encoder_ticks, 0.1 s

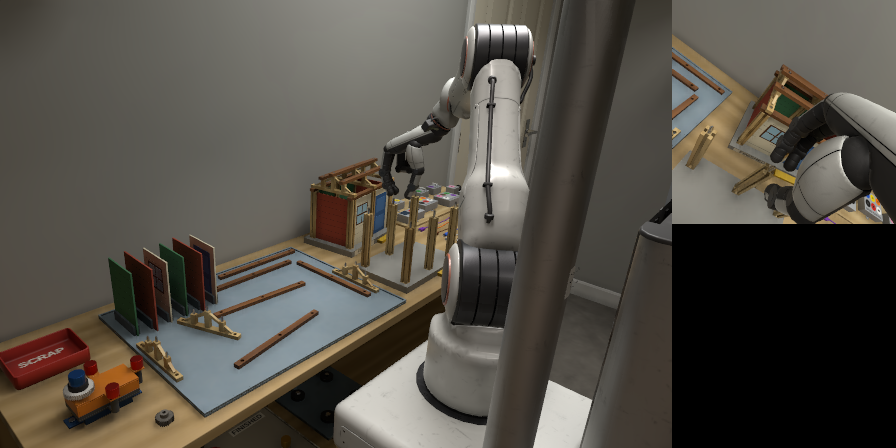R joints 54 28 82 22 61 -91, 546 -463 211, 0 0 -100, 100 2 0, 28, tips 21 42 176, 34 91 178, 9 92 178, -14 57 94, -30 55 85. Torso joints 580. Base. Camera -208 623 616, 63 -69 -36, -73 -68 4
2663,2371,2986,2295,2748,1009,28,21,42,176,34,91,178,9,92,178,-14,57,94,-30,55,85,580,0,0,2048

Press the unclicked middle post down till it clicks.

2662,2383,3006,2320,2723,993,29,21,41,176,33,92,179,9,91,178,-14,57,94,-31,56,84,580,0,0,2048
